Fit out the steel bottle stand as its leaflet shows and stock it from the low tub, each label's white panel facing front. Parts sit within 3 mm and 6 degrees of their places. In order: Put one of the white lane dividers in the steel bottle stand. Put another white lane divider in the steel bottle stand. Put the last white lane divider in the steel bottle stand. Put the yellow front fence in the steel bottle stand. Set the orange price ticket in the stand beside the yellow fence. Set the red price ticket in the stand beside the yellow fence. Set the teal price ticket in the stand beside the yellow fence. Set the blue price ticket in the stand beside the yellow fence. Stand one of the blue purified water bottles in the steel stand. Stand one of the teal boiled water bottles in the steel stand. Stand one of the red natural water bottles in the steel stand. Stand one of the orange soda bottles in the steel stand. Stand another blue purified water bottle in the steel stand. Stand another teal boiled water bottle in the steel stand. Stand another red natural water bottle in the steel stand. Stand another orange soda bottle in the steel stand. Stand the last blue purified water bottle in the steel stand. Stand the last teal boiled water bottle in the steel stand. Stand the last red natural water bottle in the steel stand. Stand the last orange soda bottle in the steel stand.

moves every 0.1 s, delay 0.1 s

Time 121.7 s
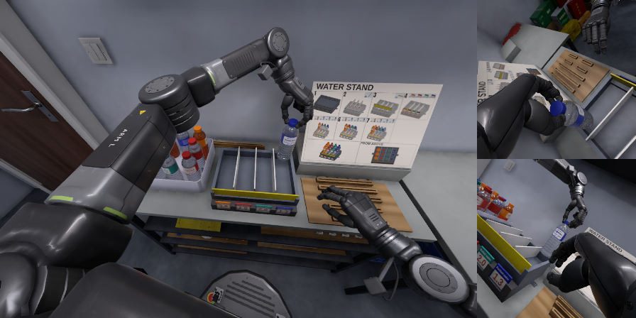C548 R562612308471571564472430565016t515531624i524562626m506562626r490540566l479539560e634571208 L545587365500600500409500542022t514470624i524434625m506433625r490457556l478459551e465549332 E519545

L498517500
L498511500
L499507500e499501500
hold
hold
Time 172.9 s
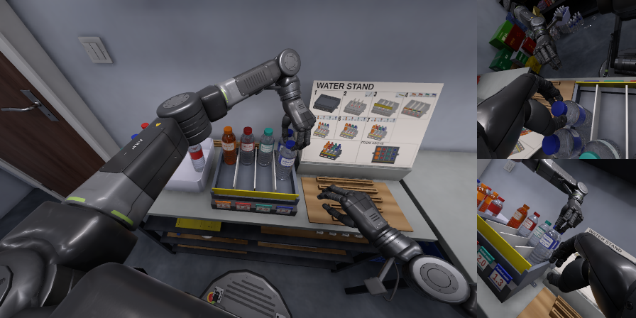C548 R562612308471571564472429565016t515531624i524562626m506562626r490540566l479539560e634570208 L542593351499600499447500585026t516473624i524432625m506432625r490458556l478458551e470556331 E519545

L499499500t500502500i500498500m500498500
Lt500503500i500497500m500497500
Li500497500m500497500
Li500499500
Lm500500499
Lt500501500i500501500m500501500r500502503l500500502
Ll500500503
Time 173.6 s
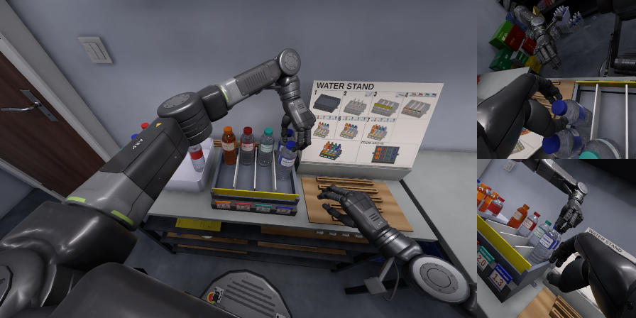C548 R562612308471571564472429565016t515531624i524562626m506562626r490540566l479539560e634570208 L542593351499600499447500585033t516476624i524429625m506429625r490458556l478458551e471556331 E519545

hold
Lr500500502
L498493500l500501501
L496482500e500488500
L486477500501495499500t500501500r500500501e480487505
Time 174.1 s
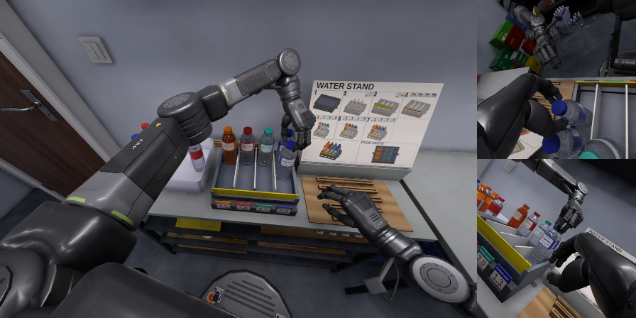C548 R562612308471571564472429565016t515531624i524562626m506562626r490540566l479539560e634570208 L542592351499600499447500585033t516477624i524429625m506429625r490459560l478459555e471554331 E519545

L468482500501486500500l501501500
L452492501500478500500r500500502l501501502
L443499501499474499500l501501503
L441504501499473499500i499499500m501499500r500500502l501501503e419509495
L441505501500473500500r500500502l501501502e423505488
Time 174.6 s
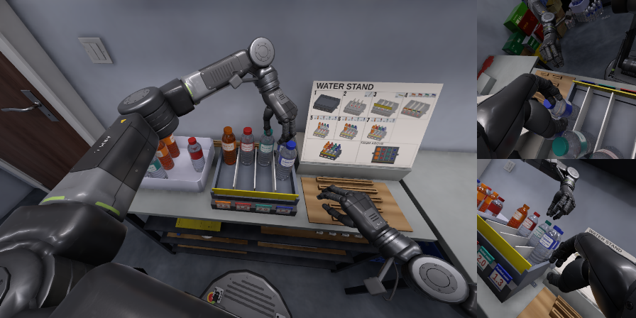C548 R562612308471571564472429565016t515531624i524562626m506562626r490540566l479539560e635571208 L523587352500600500424500565033t516478624i524429625m506429625r490459562l478460557e438556333 E519545

L441505501500472500500r500500502l500500502e426504481
L442506500500472500500r500500502e432504476
L441505501499472500500t499501500r500500502l500500501e435502470
L441505501499473500500e441501466
L441505501500473500500e444500461
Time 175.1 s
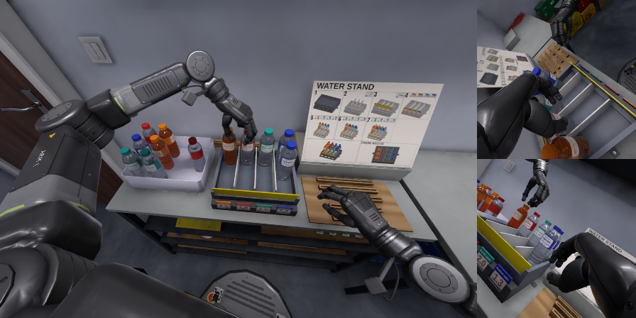C548 R562612308471571564472429565016t515531624i524562626m506562626r490540566l479539560e635570208 L494590353500600500402500521035t515478624i523429625m507428625r490460565l478461559e404557320 E519545

L442505501500473500500e449499458
L442506501500472500500
L443504502500473500500
L442505502500472501500
L442505502500473501500
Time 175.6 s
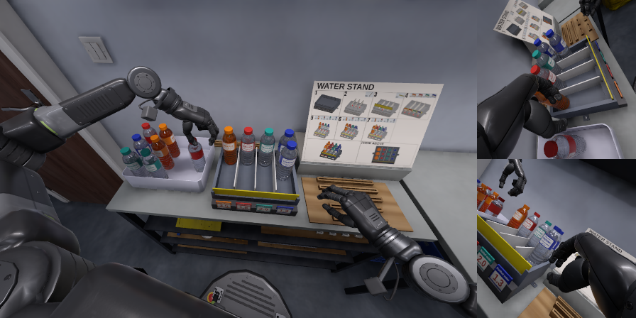C548 R562612309471571564472429565016t515531624i524562626m506562626r490540566l479539560e635571209 L462593354500600500405500468035t515478624i523429625m507428625r490460566l478461560e381556298 E519545

L443505502500473500500i500499500m500499500
L443505502500473500500
L444506501499473500500
L447505502500475501500
L453504502500477501500t500501500
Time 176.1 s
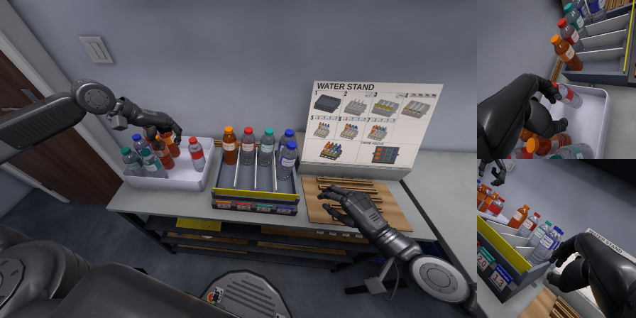C548 R562612309471571565472429565016t515531624i524562626m506562626r490540566l479539560e635571209 L433596355500600500430500429036t515478624i523428625m507427626r490460566l478461560e371554276 E519545

L459503502500480501500
L465503501500485500500e495500479
L472503501500492500500
L481501501
L491501501
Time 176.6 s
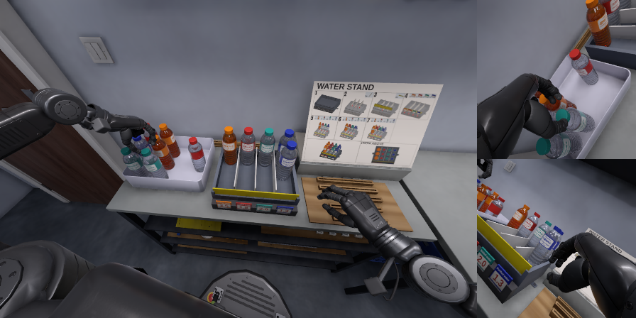C548 R563612309471571565471429565016t515531624i524562626m506562626r490540566l479539560e635571209 L417598355500600500447500415037t515479624i523428625m507427626r490460566l478461560e369553266 E519545

hold
hold
hold
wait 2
L502499501
L504500502
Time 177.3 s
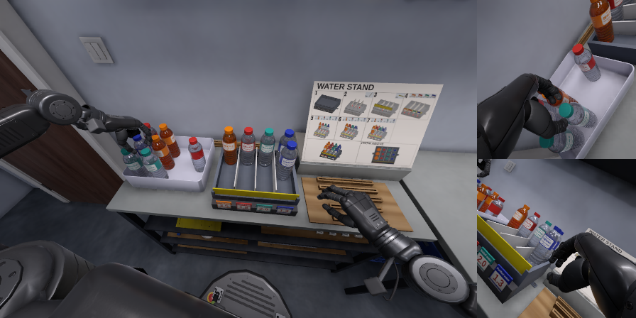C548 R562612309471571565472429565016t515531624i524562626m506562626r490540566l479539560e635571209 L416598356500600500447500415037t515479624i523428625m507427626r490460566l478461560e369553266 E519545

hold
hold
hold
L500507500
L501515500
L501518500
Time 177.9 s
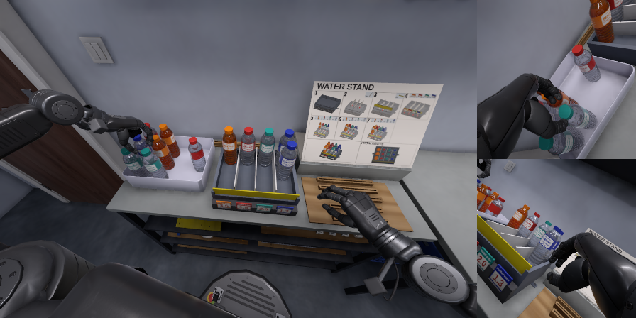C548 R562612309471571565472429565016t515531624i524562626m506562626r490540566l479539560e635571209 L417600356500600500447500415037t515479624i523428625m507427626r490460566l478461560e369553267 E519545

L501514500
L501508500
hold
hold
Lt500498500i500503500m500503500
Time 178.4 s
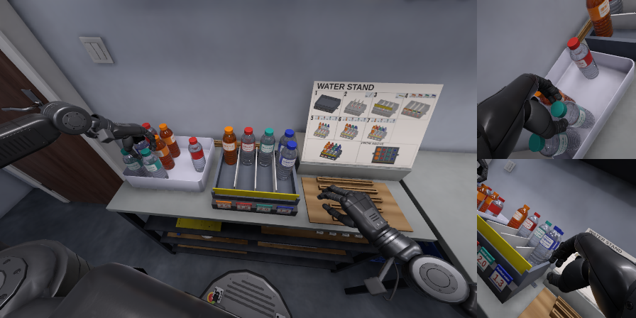C548 R562612309471571565472429565016t515531624i524562626m506562626r490540566l479539560e635571209 L417605356500600500447500415036t515479624i523428625m507428626r490460566l478461560e369553267 E519545

Lt500492500i500508500m500509500
Lt500489500i500512500m500513500
Lt500489501i500508500m500506500
Lt501500500i500501500m500502499
Lt501488496i499504498m499506496r500500499l501500499
Lt503477491i498511496m499513494r500500497l501500497
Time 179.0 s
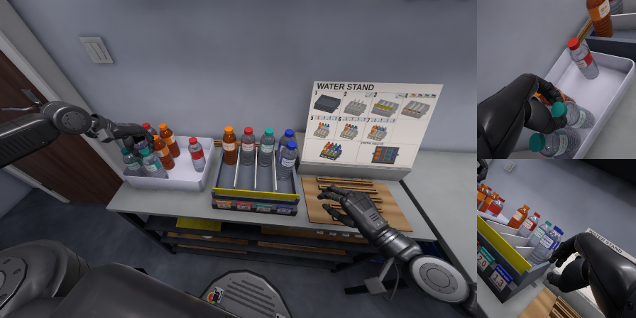C548 R562612309471571565472429565016t515531624i524562626m506562626r490540566l479539560e635571209 L417605356500600500447500415025t515474625i524435626m507434626r490460566l479461559e369553267 E519545

Lt503469488i498515495m499516493
Lr500500497
L501495501t503470489i498516495m499517494r500500497l501500497
L501491501
L501482501m499516493r500500497
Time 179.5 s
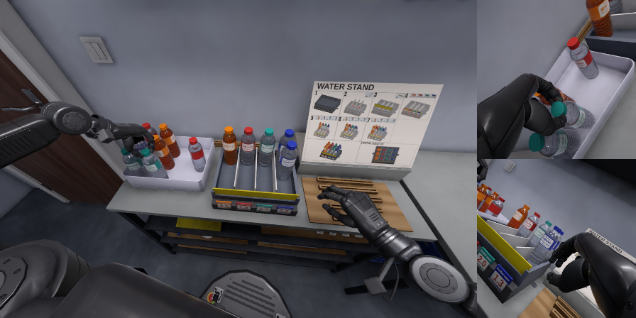C548 R562612309471571565471429565016t515531624i524562626m506562626r490540566l479539560e635571209 L417604356500600500447500415022t515473624i524436626m506435626r490460561l479461555e369553267 E519545

L501474500r500499497l500500498
L502463500
L503457500
L509455499r500499498l500499498
L515457499
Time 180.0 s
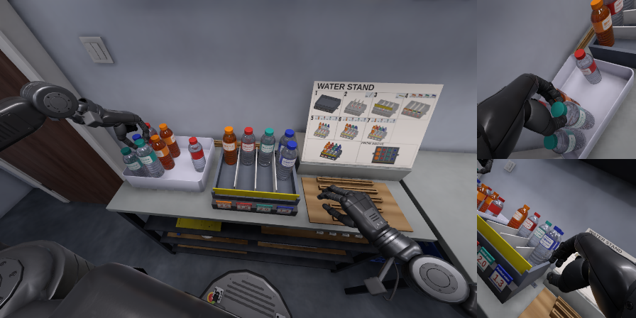C548 R563612309471571565471429565016t515531624i524562626m506562626r490540566l479539560e635571209 L417589356500600500447500415022t515473624i524436626m506436626r490459558l479461553e369553268 E519545

L525463498
L533469497t502469488r500499499l500499499
L542479495
L549485494
L555491494
